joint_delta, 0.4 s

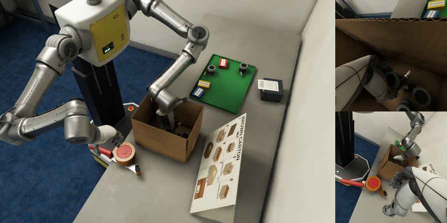R joints 16 72 7 121 106 -98 -41, 462 -423 1082, -2 -17 -98, 11 98 -17, 60, tips 12 13 134, 25 89 135, 6 89 136, -11 89 131. L joints 78 17 -88 97 86 -79 -108, 529 -85 873, 42 -17 -89, 83 -34 45, 36, tips 14 -25 133, 26 -79 135, 7 -75 134, -11 -73 132. Torso joints 782. Base. Camera 964 -682 1992, -36 48 -80, 81 59 -1

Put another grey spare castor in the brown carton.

Rt500500500i500500500m500500500r500500500 L472484478471471521487485t495482495i499516497m500503499 B500500500
